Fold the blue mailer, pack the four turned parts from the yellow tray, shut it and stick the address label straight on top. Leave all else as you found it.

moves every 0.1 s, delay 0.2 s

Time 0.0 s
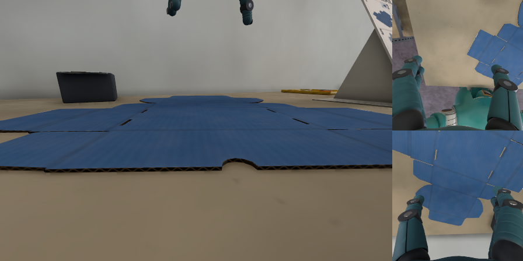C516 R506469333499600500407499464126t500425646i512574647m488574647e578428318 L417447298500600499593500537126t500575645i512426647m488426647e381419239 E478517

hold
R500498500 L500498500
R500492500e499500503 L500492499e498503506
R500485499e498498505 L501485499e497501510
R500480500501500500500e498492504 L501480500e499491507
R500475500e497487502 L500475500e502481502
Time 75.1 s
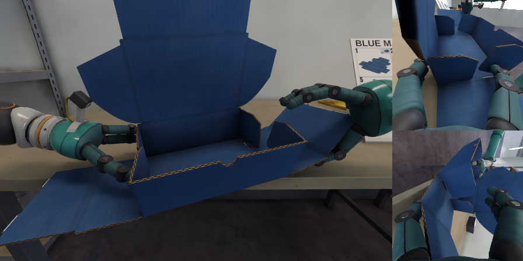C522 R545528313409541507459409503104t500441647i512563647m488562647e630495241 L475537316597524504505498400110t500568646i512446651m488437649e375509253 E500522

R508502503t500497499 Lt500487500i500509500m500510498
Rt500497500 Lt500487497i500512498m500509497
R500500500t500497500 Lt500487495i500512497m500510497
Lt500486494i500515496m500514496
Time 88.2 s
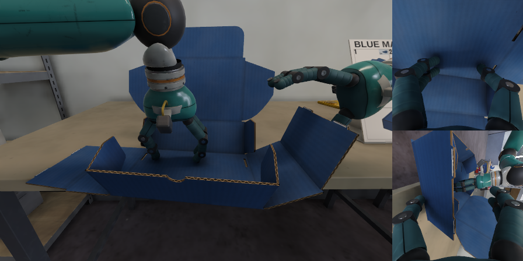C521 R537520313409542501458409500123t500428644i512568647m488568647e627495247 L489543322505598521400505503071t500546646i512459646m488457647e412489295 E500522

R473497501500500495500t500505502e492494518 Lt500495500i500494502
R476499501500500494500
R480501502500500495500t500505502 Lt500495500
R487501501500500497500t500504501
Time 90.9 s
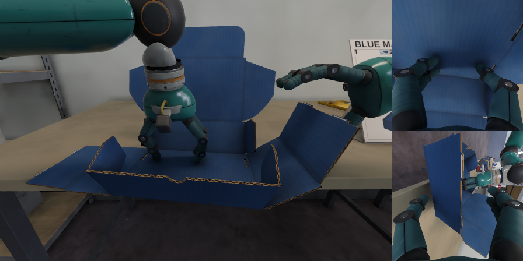C521 R543520312411545506455411503108t500437646i512562647m488563647e631490242 L489543322505598521400505503069t500543646i512457647m488457647e412488295 E500522

R486460501497501474500t500504500i500489500m500489500e486485537 L498443500499499498500t500504500i500504499
R475475506497500475500t500506500i500495500m500495500e475504555 L487451498495498491500
R468489509497501476500t500508500i500495500m500495500e465504563 L473467497490496483500i500504499
R460499509498501475500t500508500i500496500m500496500 L462479496487496478500
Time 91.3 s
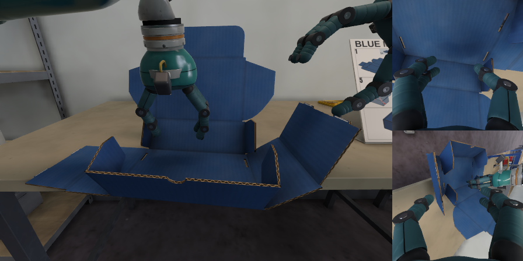C521 R544503310432573508428431509086t500445646i512549647m488549647e631472248 L489527322506598520400506501069t500541646i512453648m488457647e412479297 E500522

R455505509500501473500t500501500i500496500m500496500 L458483496486496475500
R454519508502501475500t500497500i500499500m500499500 L458489496484494474500
R457530508506501479500t500502500i500499500m500499500 L459492498483492475500
R461539508508501483500t500504500 L463499498482490477500
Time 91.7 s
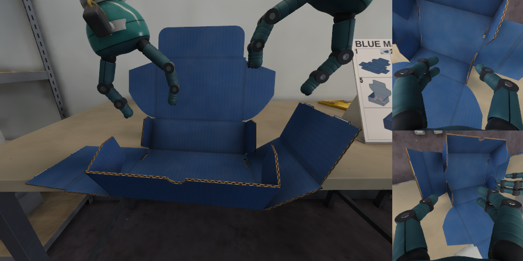C522 R528502314464593506407464512074t500453646i512544647m488544647e612472277 L475515321534594504407535492069t500543646i512457647m488457647e390479285 E500522

R463543507509502486500t500511499i500492499m500492499 L467505499480488480500
R470548506508501490500t500500499i500500499m500499500 L471510501478487483500
R480552506506500494500t500499500i500502500m500501500 L474513502476486486500
R489549506503500497500t500498500 L476516502475485487500
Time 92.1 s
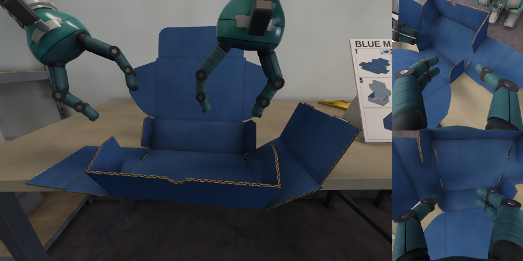C522 R511518318492598516401490512068t500456646i512541646m488542647e588475293 L460513320565575488426558466069t500543646i512457647m488457647e375484270 E500522

R495540505m500502500 L478517502476485488500
R498529503 L481518501475486490500
R499520501 L485519501474488491500
R500514499e501504499 L489520501472489493500
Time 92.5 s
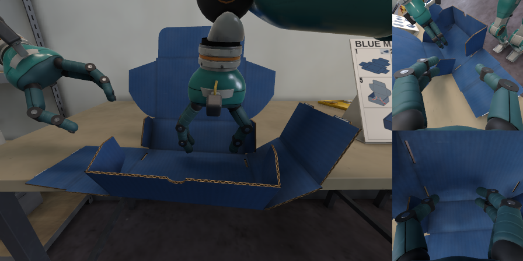C522 R505538320499598521401496512070t500456645i512543646m488542647e580485294 L449518321581555481449552431069t500543646i512457647m488457647e372490263 E500522

R500511500 L492521501471490494500
R500510500 L496519501475492496500
R501511500 L498516501481494497500
Rt500501501 L499509501489497499500
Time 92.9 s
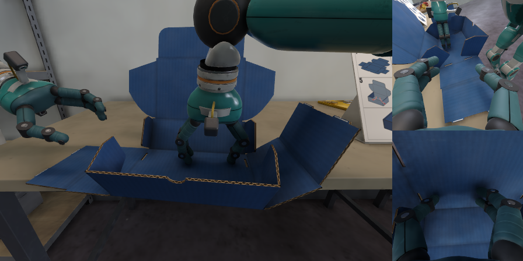C521 R505543321499598522401496511070t500455645i512543646m488543647e579487294 L444526322590536476467522408069t500543646i512457647m488457647e375497263 E500522

Ri500501501 L500504501496499500500
hold
hold
Rt500502502 L500500501
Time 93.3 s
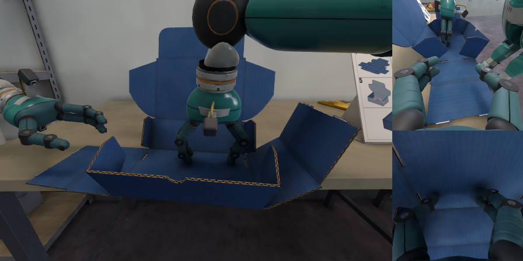C521 R505543321499598522401497511070t500455645i512542646m488543647e579487294 L443530322592529475472505404069t500543646i512457647m488457647e377500264 E500522

Ri500502501
hold
Rt500502501i500502501 L500500502
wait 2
Lt500502500i500498500m500498500
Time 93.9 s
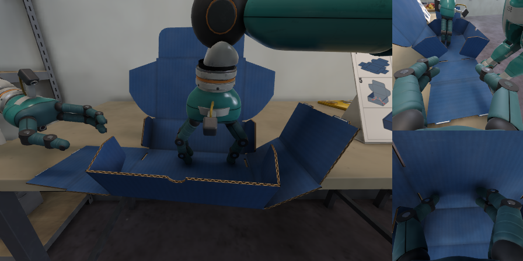C521 R505543321500598522401497512070t500456646i512543646m488543647e579487294 L443530322592529475472505404069t500543646i512457647m488457647e377500264 E500522

R501512500i500502501 Lt500511500i500490500m500490500
Lt500518500i500482500m500482500
Lt500524500i500476500m500476500
Lt500526497i500478498m500478498
Lt500526491i500474491m500474491
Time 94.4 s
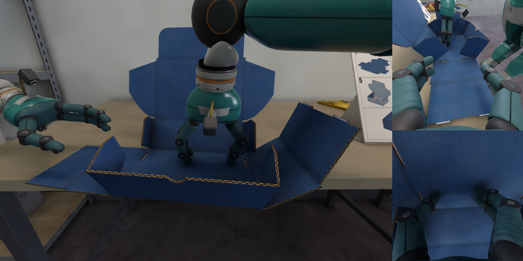C521 R505543321500598522401497512070t500456646i512542647m488543647e579487294 L443530322592529475472505404096t500557646i512444647m488444647e377500264 E500522

Ri500503501 Lt500525486i500473486m500473486
Rt500503500 Lt500523483i500472484m500472484
Lt500515488
Lt500509492
